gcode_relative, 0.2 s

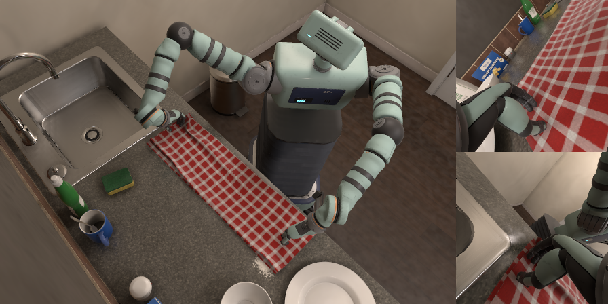R 237 -526 16, -1 1 -100, -74 68 2, 29, tips 15 18 104, 18 59 105, 4 60 105. L 646 -96 13, 0 -1 -100, -43 90 -1, 29, tips 13 -18 104, 18 -60 105, 4 -60 105. Camera 1025 -306 1159, -51 -1 -86, -5 100 2

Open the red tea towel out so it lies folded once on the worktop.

T1 G91 G1 X0.6 Y0.2 Z10.1 A0.0 B0.0 C0.0 S28.9
T1 M100 (thumb) -1.1 0.3 0.0
T2 G91 G1 X0.0 Y0.0 Z0.0 A0.0 B0.0 C0.0 S31.0
